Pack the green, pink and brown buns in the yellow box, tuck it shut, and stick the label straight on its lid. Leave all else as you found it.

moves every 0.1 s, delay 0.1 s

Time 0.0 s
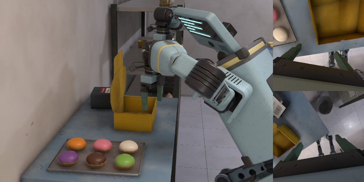C518 R532590661500600500553500585110e590559707 L517615564501600501552499585110e554567496

hold
R500498500 L500499500
R500494500e497501501 L500495500e500496499
R501489499e495500501 L500489500e500491499
R501485500e496495500 L500484500e500486499
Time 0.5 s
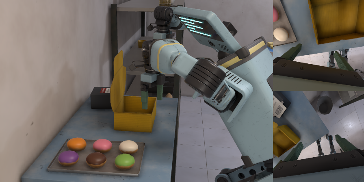C518 R533588661499600500553500585110e589559707 L517612564500600501552499585110e553565496

R500481500e497491498 L501481500e501483499
R500476500e497488496 L500477500e502480500
R500477500500500501500e498487496 L500477500e501480500
R500481500e499486498 L500481500500500501500e501482499
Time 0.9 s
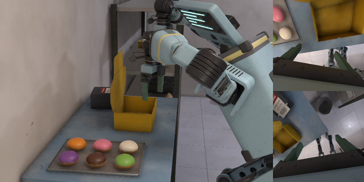C518 R533578661499600500553501585110e588554706 L517603564500600501552499585110e554557497

R500481500e499485497 L500481500e501481499
R500481500e500484497 L500481500e501480500
R500480500e500484497 L500480500e501480500
R500481500e500484497 L500481500e500481500
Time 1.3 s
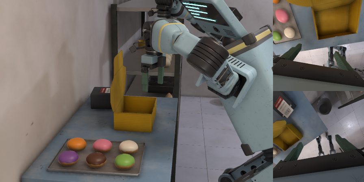C518 R533569661499600500553501585110e588547705 L517594564500600501552500585110e554548497

R500481500e501483497 L500481500e500481499
R500480500e501482497 L500480500e501480500
R501479499501500500500e501482496 L500480500e502479500
R501481499e501483497 L500481500e502479499
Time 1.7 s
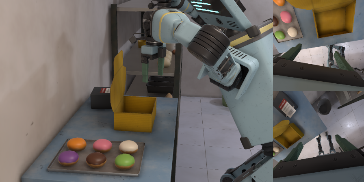C518 R533560661499600501553500585110e588539703 L517585564500600501552500585110e555539497

R500480500e502482497 L500479500501500500500e501479499
R500479500e503480497 L500479501e501478499
R500479500e503480497 L501480501e502476500
R500479500500500501500e503480497 L501480500e502476500
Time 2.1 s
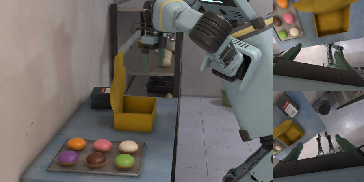C518 R533551661499600501553500585110e589530701 L517576564500600502552499585110e555529497

R500479500e504480496 L500479499e502476500
R501480499e504480495 L500480500500500501500e502476500
R501480499e504480494 L500480500e502475500
R500480500e505479493 L500479500e503473500
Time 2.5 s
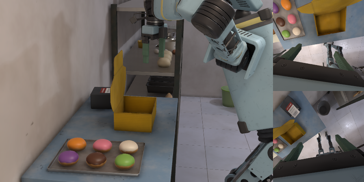C518 R533542661498600501553500585110e591522699 L517567564499600502552499585110e556519497

R500481500e506479492 L500480500e503472501
R499483500e506481491 L500482500e502472502
R499486500e506482490 L499485501500501499500e502472502
R498491501500500499500e506486491 L499490501e501475503
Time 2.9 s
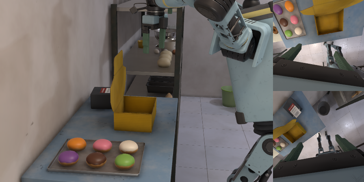C518 R533534661498600501553500585110e594513696 L517559564499600501552499585110e558506497

R497498502499500499500e503494493 L499496501499500499500e499485503
R497502502499500499500e499501497 L498500501
hold
L500499500
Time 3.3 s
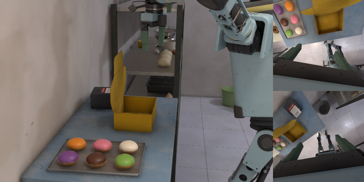C518 R532535662500600500553500585110e594512694 L517559565501600500552499585110e557502499

hold
R502498499
B500500502
B498501511
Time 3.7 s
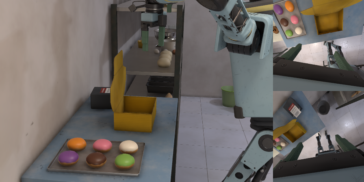C518 R532534661499600500553500585110e594512694 L517558564500600501552499585110e557502498

B496504526
B493506542
B490508556
B489509564
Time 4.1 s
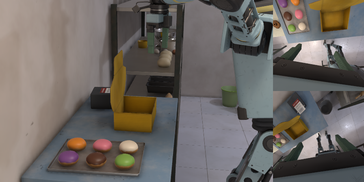C518 R528534646500600500542500591110e585512685 L524558547500600501542499591110e572502486

B489509566
B489508563
B490507555
B493505543
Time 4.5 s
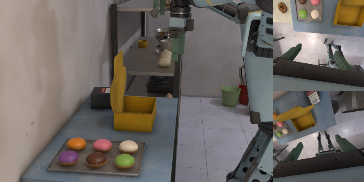C518 R525534619500600500524500597110e574512669 L540558522500600501524499597110e598502471

B496503527
B499501511
hold
hold
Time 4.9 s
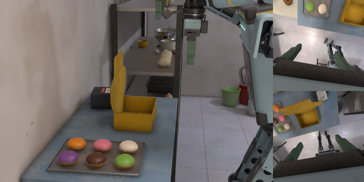C518 R525534612499600500520500598110e571512665 L545558516500600501519499598110e605502468

hold
hold
hold
hold
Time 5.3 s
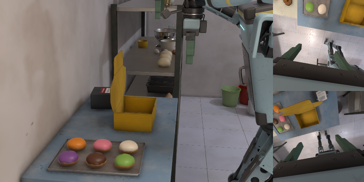C518 R525534612499600500520500598110e571512665 L545558516500600501519499598110e605502468

hold
hold
R500500499
R501500497498500500500
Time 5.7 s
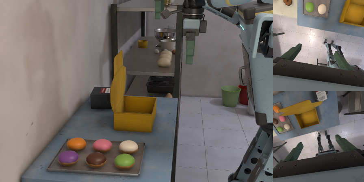C518 R525534612499600500520500598110e571512665 L544558516500600501519499598110e605502468

R501501495497500499500
R502501493495501498500e500500501
R503501490494501498500e501499502
R504501487492501498500e500499503
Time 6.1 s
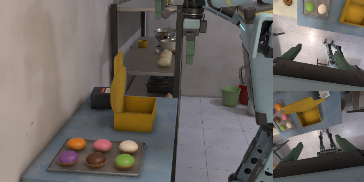C518 R526534609501600493521507598110e571512665 L544558516500600501519499598110e605502468

R504502485491502497500e500501504
R504500483489502496500e499502503
R506498480487503495500e500501504
R507498478486504494500e500501505
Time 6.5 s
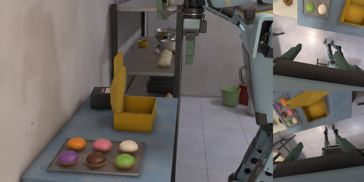C518 R528535601507597476525521595110e571513667 L544558516500600501519499598110e605502468

R508496477485504493500e500502506
R509494475484505491500e499503505
R510490474483506490500e499503505
R509486473482507489500e500502505
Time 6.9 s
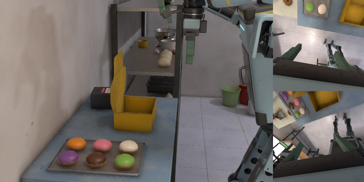C518 R532532591516587454536539585110e570514669 L544558516500600501519499598110e605502468

R509482474481509487500e500501507
R508480474480510485500e499504508
R505477475479510483500e500504508
R503471477479511481500e501502508
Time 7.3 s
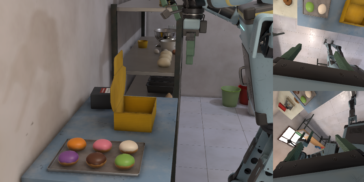C518 R535523579524564428557551565110e571514672 L544558516500600501519499598110e605502468

R500469480479513478500e500503509
R495467483480514476500e500505509
R490463488480514474500e500504508
R485464492480515472500e500505509
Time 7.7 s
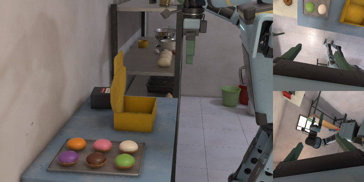C518 R533508572524530408585540535110e571516675 L544558516500600501519499598110e605502468

R479465496480515470500e500505509
R473467501480515468500e501504509
R466472506481516466500e500505510
R462475510482516465500e501504510
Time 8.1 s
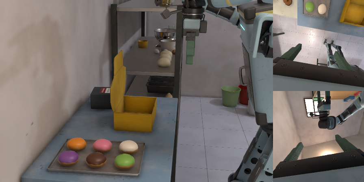C518 R521494572506493400600500506110e571517679 L544558516500600501519499598110e605502468

R457484515483516463500e500505509
R453491520483516462500e500506509
R452500523484516461500e501505509
R451510526484515460500e502505510
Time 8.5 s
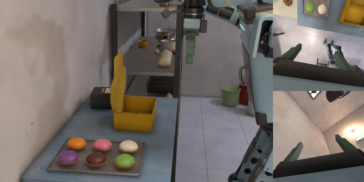C518 R501490580472475407583444490110e571519683 L544558516500600501519499598110e605502468

R453519528485515459500e501504509
R456530529486515458500e501505510
R462536529486514459500e502504509
R467545529488514459500e501504508
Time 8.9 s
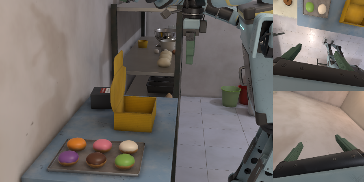C518 R482502592439484422531405495110e572521687 L544558516500600501519499598110e605502468

R473552528491514460500e501504507
R478558529497515464500e501502505
R484558528507515471500
R490558529516513476500
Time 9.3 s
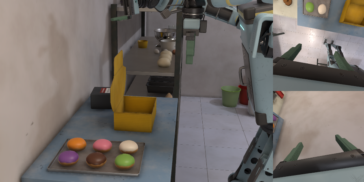C518 R472527605423519439478403497110e572521689 L544558516500600501519499598110e605502468

R496555530520510479500e502491496
R503550532519508479500e502490496
R508547535516509477500e503491497
R512542538511510476500e503493499
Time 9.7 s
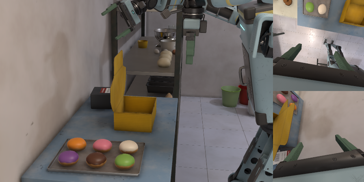C518 R473549619429558460446419478110e573518688 L544558516500600501519499598110e605502468

R516537540506512475500e503494501
R519532540503514474500e503495502
R522527536501514475500e502496502
R524521531500512477500e503496503
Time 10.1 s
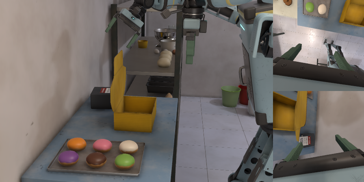C518 R481564636450583476416447488110e575516689 L544558516500600501519499598110e605502468

R524515527500511479500e503496502
R524513524499510481500e502498503
R523510520499508482500e502499503
R522506517499507484500e502498502
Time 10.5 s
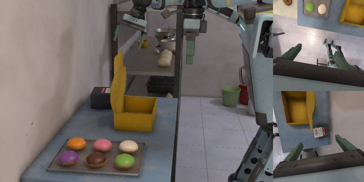C518 R492569647473594480404473502110e576514690 L544558516500600501519499598110e605502468

R520506513499506486500e500499501
R517501510499505488500e502497500
R516503508499504489500e501500501
R512499506499503492500e502498501
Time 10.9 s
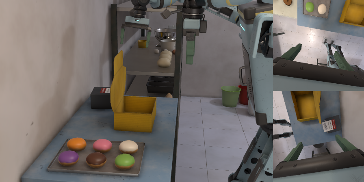C518 R500571652490598480401492511110e577514691 L544558516500600501519499598110e605502468

R509500506499503494500e501499501
R507500504500502495500
R504500502500501497500
R502501501
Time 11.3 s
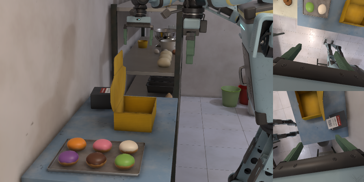C518 R503571654497598480401500514110e577514691 L544558516500600501519499598110e605502468

hold
R500499500
hold
hold
L499500499
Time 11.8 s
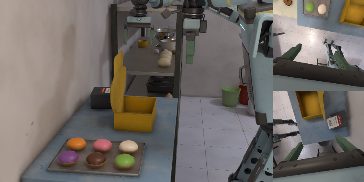C518 R503571654497598480401500514110e577514691 L544558516500600501519499598110e605502468

L496501497501500501500
L492502493502501502500
L488503487503502504500
L483505482503502505500
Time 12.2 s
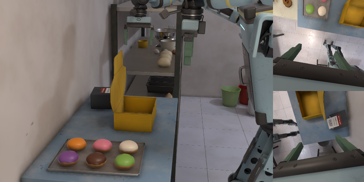C518 R503571654497598480401500514110e577514691 L541559513497600503520497598110e605506466

L479508479504503506500
L476511475504503507500e499534484
L475515472504503507500e498540484
L473521470504504507500e495541487
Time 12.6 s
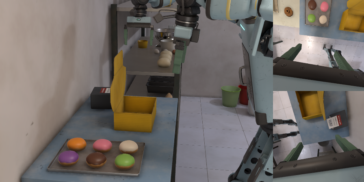C518 R503571654497598480401500514110e577514692 L531564502488599510525493597110e605520460

L472526471503505507500e494543489
L472531472502505507500e491546492
L472537475501506506500e490548495
L473541480500507505500e487548499
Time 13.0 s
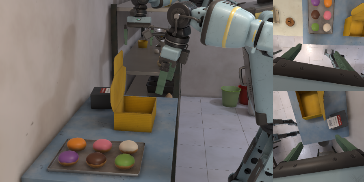C518 R503571654497598480401500514110e577514692 L519578491479597516534492594110e602540456

L474545486500507504500e486547503
L475547492499508503500e483545507
L477545497498509502500e483542510
L479543503497509501500
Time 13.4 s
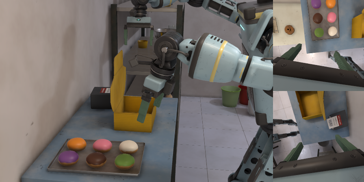C518 R503571654497598480401500514110e577514692 L508598487477596518546494589110e595560459

L481540507497508501500
L484536509497508501500
L487530510497508500500
L489524511498507500500
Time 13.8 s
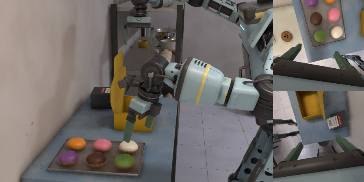C518 R503571654497598480401500514110e577514692 L501614491479596516557498582110e587572465

L492518509498505500500
L495511506499503500500
L498505503
hold
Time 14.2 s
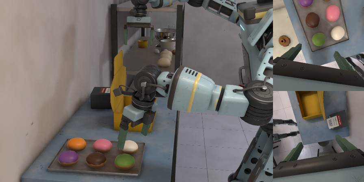C518 R503571654497598480401500514110e577514692 L499619494480597516561499579110e585576467

hold
hold
L497506502499500501472
L495513504
L492523508
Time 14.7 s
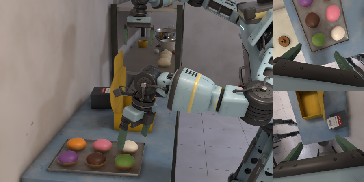C518 R503571654497598480401500514110e577514692 L498621495479597515561501579102e584577468

L489528509
L491525507500501500500
L494517504
L497508502
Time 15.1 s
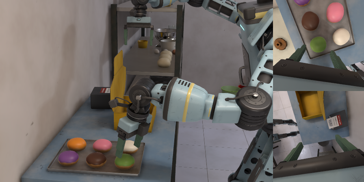C518 R503571654497598480401500514110e577514692 L494632498480597516562500578082e581583473

L500503500
hold
L500500500
L499501500
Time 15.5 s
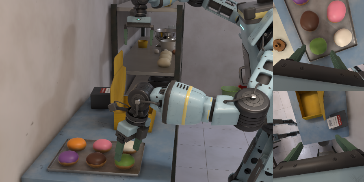C518 R503571654497598480401500514110e577514692 L494633498479597516562501578082e581583473

L499507501
L497514502
L496521503
L495523503
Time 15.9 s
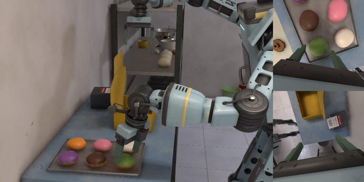C518 R503571654497598480401500514110e577514692 L493637499479597516562501578082e580585475

L497518502
L498510501500499500476
L499505500
L499504500
